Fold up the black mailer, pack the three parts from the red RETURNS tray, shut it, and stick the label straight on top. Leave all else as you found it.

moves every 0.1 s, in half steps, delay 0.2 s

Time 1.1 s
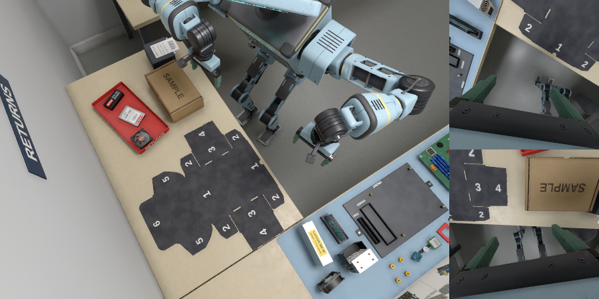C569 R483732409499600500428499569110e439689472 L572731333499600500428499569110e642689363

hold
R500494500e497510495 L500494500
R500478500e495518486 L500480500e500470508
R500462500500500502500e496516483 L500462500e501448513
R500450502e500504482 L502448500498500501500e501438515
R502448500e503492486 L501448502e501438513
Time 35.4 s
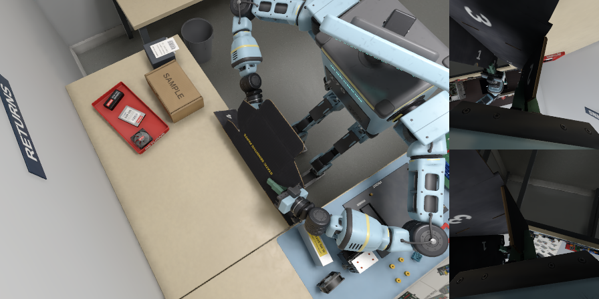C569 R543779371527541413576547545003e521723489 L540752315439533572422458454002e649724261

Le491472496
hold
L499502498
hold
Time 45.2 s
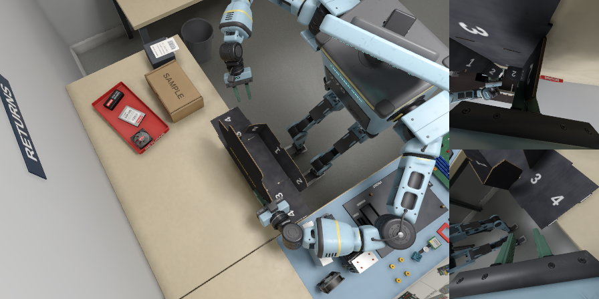C569 R523776410528583451404524485043e531704507 L530768309453536580414500449002e631731267

R516520469500500500536
R506462483500500500500
R496430483504494507500
R491426471509488513500 L500504500
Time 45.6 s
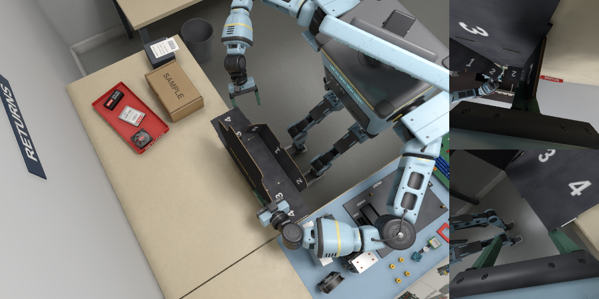C569 R528789407529583452404521480101e526707502 L530768309453536580414501449002e631731267

R488426458508484516500e474460463
R488430450508480516500
R492438440508478518500
R498448434507478522500
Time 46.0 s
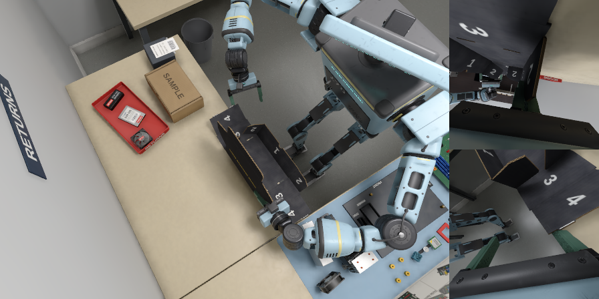C569 R526774402524587457404514475108e524701499 L530768308451537579415500448003e632731267

R510458428510482527500
R522472427513490532500e468448397
R530492427513500538500e474440382
R531510432513506548500e480450363
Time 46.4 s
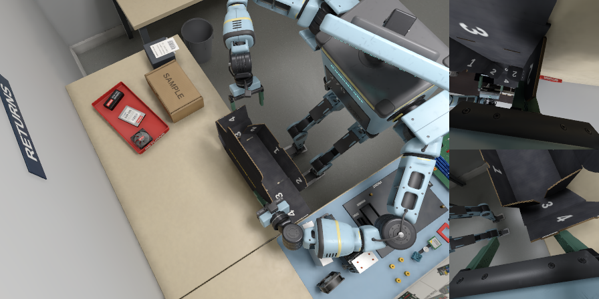C569 R526762388515593466408500462108e517692483 L530768308452537580414500448003e631730267

R522530444511508556500e490468351
R513540454508514558500e499488345
R509524457500538535500
R507506456488562507500
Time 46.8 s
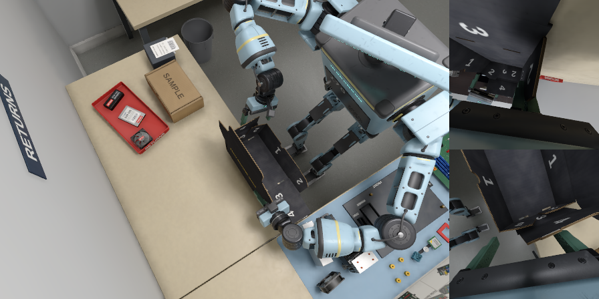C569 R533763374481595474412472463108e513682454 L530768308453537580414500449002e631731267

R505498456481574495500
R505498454483572494500
R515500446491546494500e516512434
R527504441500520492500
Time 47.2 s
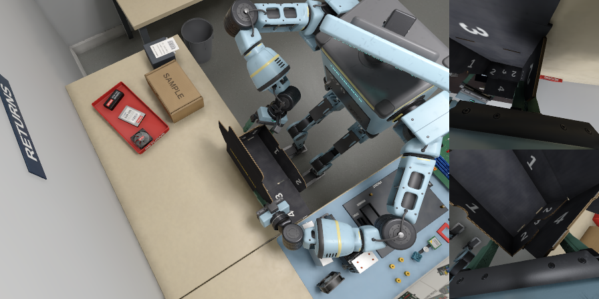C569 R535766365460590482408460501108e514685432 L530768308452537580414500449002e631731267

R531514440503510478500
R526528447507506463500
R505534472514482460500
R484534498516456467500
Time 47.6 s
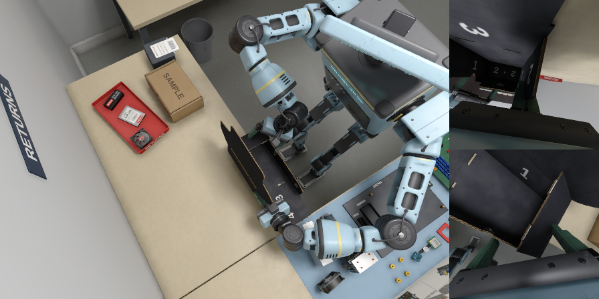C569 R540767354464593491409467524109e518689419 L530768307452537580414499449002e631731267

R470532513516444477500
R467530519512444484500e490514524
R469534519508452492500e490512524
R472534522505462495500
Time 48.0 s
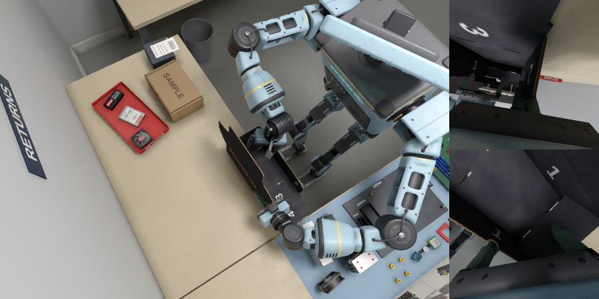C569 R539774352486599499401486497108e516696421 L530768308452537579414499448003e632731267

R475532533505456497500
R475522541505446497500
R475522543504450499500
R478520540504462501500e491498537
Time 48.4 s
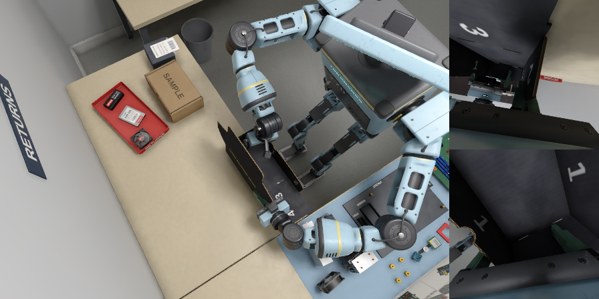C569 R533780356489599500408490463108e514699426 L530768308452537580414500448002e632731267

R481512536504482501500
R481502534
R479496536504506499500
R478492538
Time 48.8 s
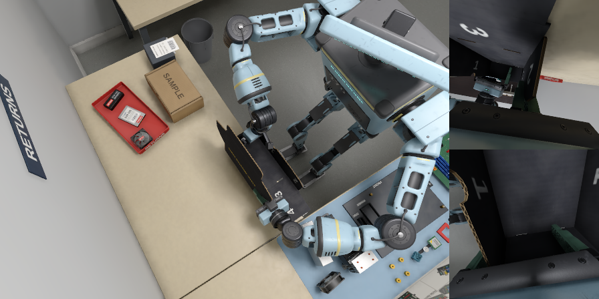C569 R530783363488599497424489436109e512699433 L529768310452537580414500448003e631731267

R483496529
hold
R494502509504508501500
hold
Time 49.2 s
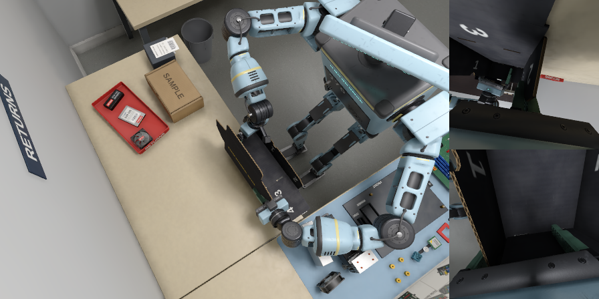C569 R527781368489599497424490435109e511698439 L529768310452535580414501449003e631732267

R494506509
R498518501500508506500 L506508485
R499532496497508514500 L506512485
R501542496497506512500
R498542500499506506500
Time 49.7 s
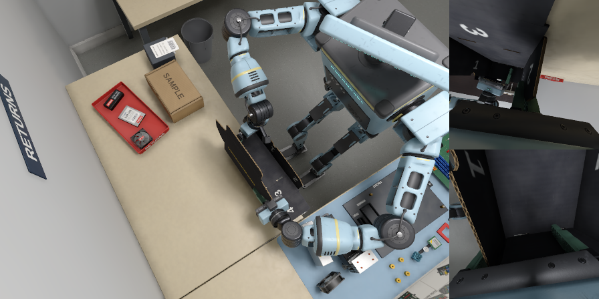C569 R527782367487599497424487436108e511698438 L529768310452536580414501448003e631731267

R497534503
R498528501
R499508496503504503500e500496490 L502512490
R505484487503508505500e505482479 L502506490
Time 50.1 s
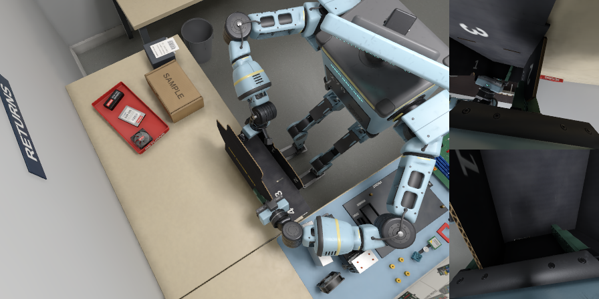C569 R527786367482598494424482437108e511701437 L529767310452537580414500449003e631731267

R519448474499536514500e513464456
R527422466496564526500e520452437
R522428485494570532500
R507446506494560532500
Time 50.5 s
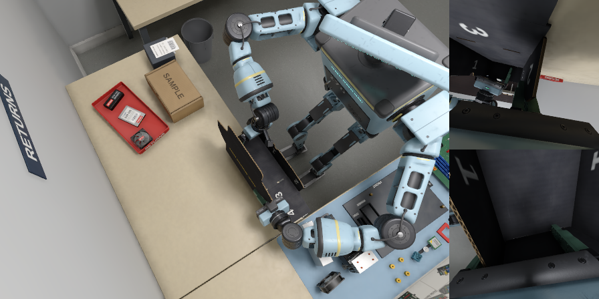C569 R529781364480598496418481446108e512697432 L529768309453536580414500449003e631731267

R496482509497536520500
R488512507
R486530507
R488536507
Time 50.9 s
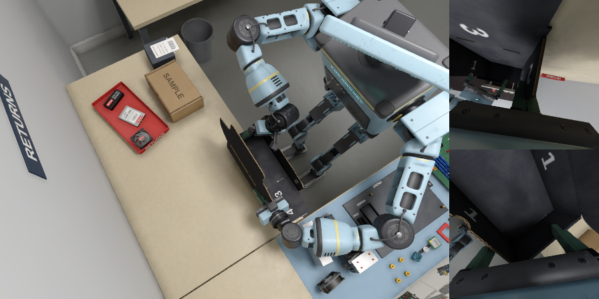C569 R533770362463593503409465480109e516691423 L529767310453534582413500450003e631732267

R490528506
R492520508
hold
hold
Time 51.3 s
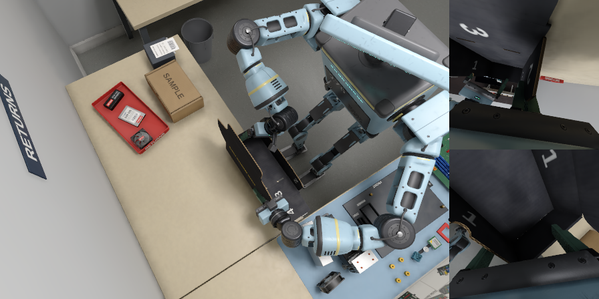C569 R532774362461592503409463481109e516693422 L529768310453538580414500449003e631731267

R502468507499512496500
R509426506497520495500e502454515
R492408508487542493500
R464418512480568489500
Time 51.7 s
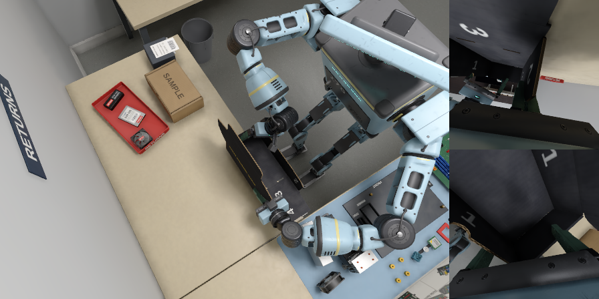C569 R533772362462592504409463483109e516693422 L529767310453535581414500450003e631731267

R420450513475594486500
R387474507471612491500
R500500500500500500500e500500500 L500500500500500500500
R516500502500504506500 L505498503502502500500
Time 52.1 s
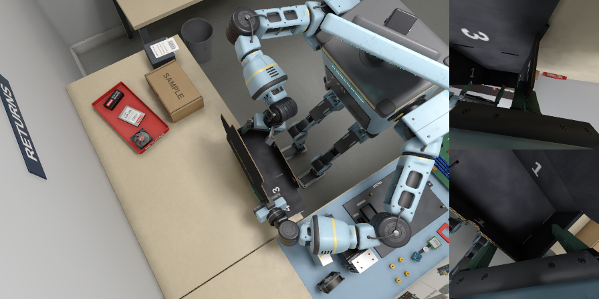C569 R533759361476597504403476501110e515688428 L526765312453533582414501450005e628731269

hold
L500496492497498503500
L496498501
L498498501
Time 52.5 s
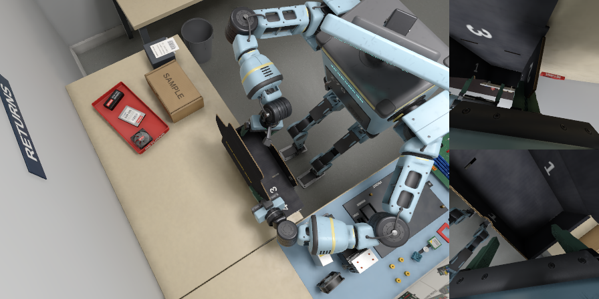C569 R533759361480598505402480491108e514688429 L526765312453533582414502449002e627731269

R502500500498508501500
hold
hold
hold
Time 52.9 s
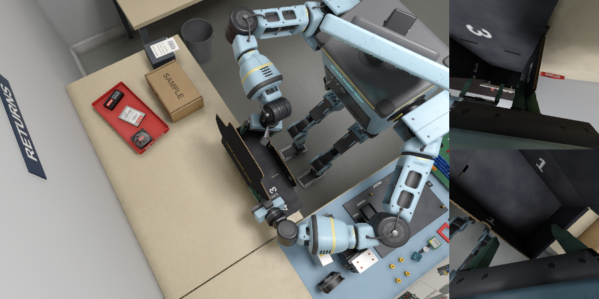C569 R532759361479598505402479502108e515688429 L525764312452533581414501449002e627731269

hold
R505466495
R508436494500502500500 L497498503500500502500
R492444506496510499500 L491498512498500501500e494512507
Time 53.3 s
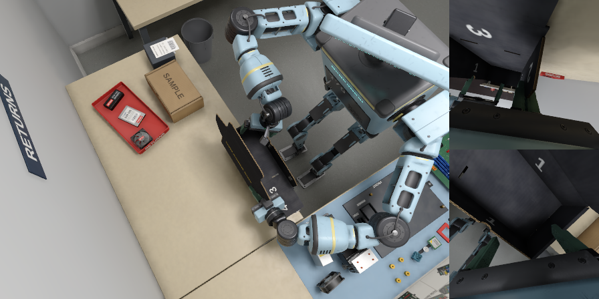C569 R532759361479598505402479503108e514688429 L525764312452533581414501449002e627731269

R469472525494522499500 L486502523498500500500
R454494538492528498500 L484506531499500498500
R453508542490528498500 L484504533497500497500
R454518546490528498500e488512565 L483506535495500497500
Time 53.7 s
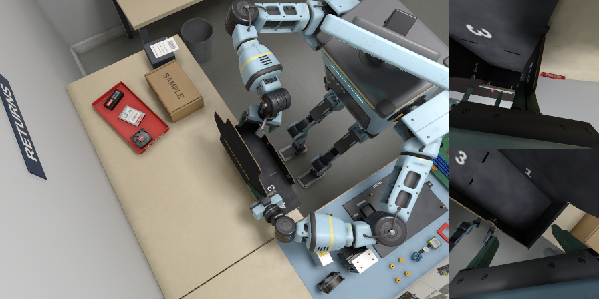C569 R528748364480598504403480514108e514684433 L523765315452535581414500449002e626733270

R453520548490528498500e491512568 L483508535493500496500
R451522548489528495500e493516570 L483508535493500496500
R451522548489526495500 L483508537495500497500
R452520546491526496500 L483506535495500495500
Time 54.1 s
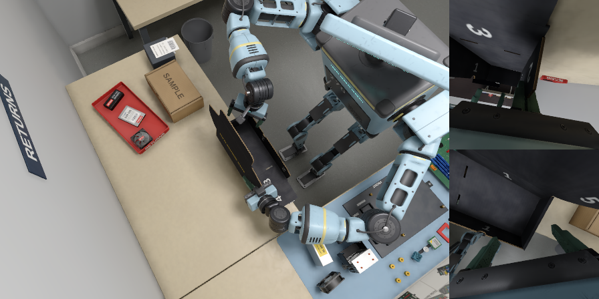C569 R518752374483599501408484536108e512686448 L519766323453540579414500449002e621732271

R454518542491528496500 L484504533495500497500
R455514540493528496500 L485506529
R456508535495526497500 L487506526
R473504518499516498500 L492504515500500500500
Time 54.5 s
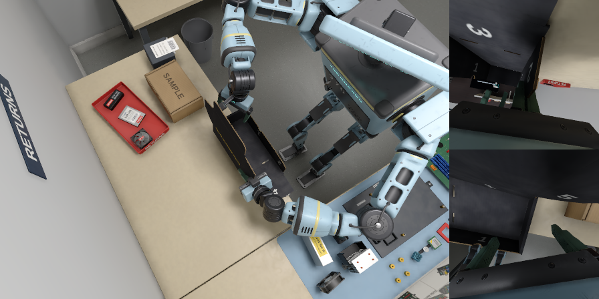C569 R507757384486599497417491555108e511691462 L515768330455545577414500449002e616730273

hold
R500500500500500500500
hold
hold
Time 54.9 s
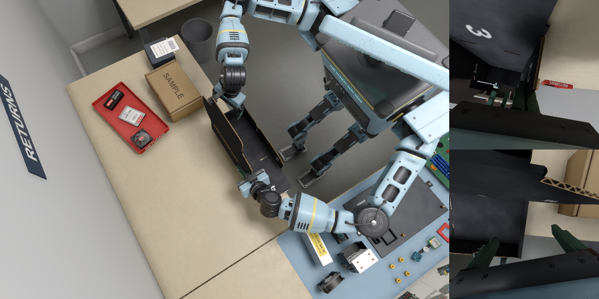C569 R502757387488599497423492563108e512693466 L514768333455545577414501449002e613731275

hold
hold
R502500499
R502500499
hold
